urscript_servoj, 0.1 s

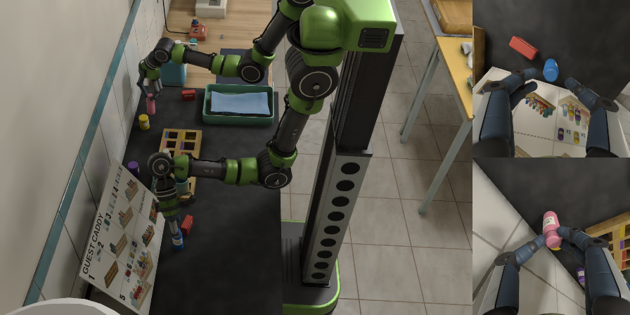R joints 10 17 81 -1 -57 -163, 644 -296 118, 7 16 -98, -92 39 0, 16, tips 0 -16 145, 12 17 147, -12 18 146. L joints 8 4 99 -41 -108 -97, 448 339 125, -9 -2 -100, -25 97 0, 43, tips 0 31 145, 12 -29 147, -12 -29 146. Torso joints 817. Base. Camera 234 1195 1416, 2 -67 -74, -100 -5 2
servoj([0.1723, 0.2924, 1.4151, -0.0196, -0.9919, -2.8411]) # right
rq_move(222) # right
set_thumb([0.000, -0.016, 0.145]) # right
set_index([0.012, 0.017, 0.147]) # right
set_middle([-0.012, 0.018, 0.146]) # right
servoj([0.1374, 0.0720, 1.7271, -0.7236, -1.8869, -1.6908]) # left
rq_move(169) # left
set_thumb([0.000, 0.031, 0.145]) # left
set_index([0.012, -0.029, 0.147]) # left
set_middle([-0.012, -0.029, 0.146]) # left
set_torso([0.817])
set_base([0.000, 0.000, 0.0000])

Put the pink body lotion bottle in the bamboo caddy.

servoj([0.1471, 0.2406, 1.5311, -0.1069, -1.0904, -2.6984]) # right
rq_move(252) # right
set_thumb([0.000, -0.007, 0.141]) # right
set_index([0.012, 0.008, 0.144]) # right
set_middle([-0.012, 0.012, 0.144]) # right
rq_move(168) # left
set_thumb([0.000, 0.030, 0.145]) # left
set_base([0.000, 0.000, 0.0001])
